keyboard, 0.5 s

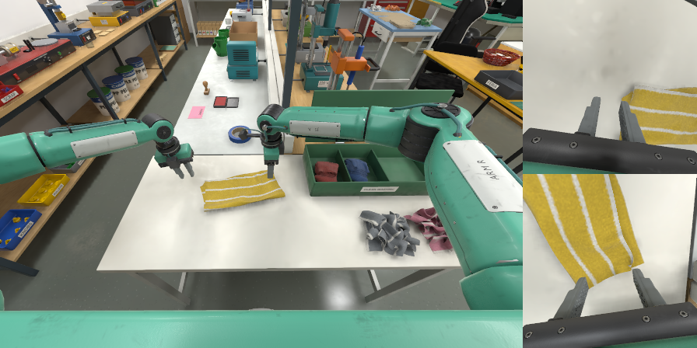R 31 546 508, 0 100 0, -4 0 100, 65. L -277 559 487, 13 99 0, 98 -13 15, 28. Base. Head 0 49. Camera 631, 0 75 66, 100 0 0

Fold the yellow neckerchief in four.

R> a2 f5 w11 q3 x10 L> d14 f1 w3 k2 q18 j1
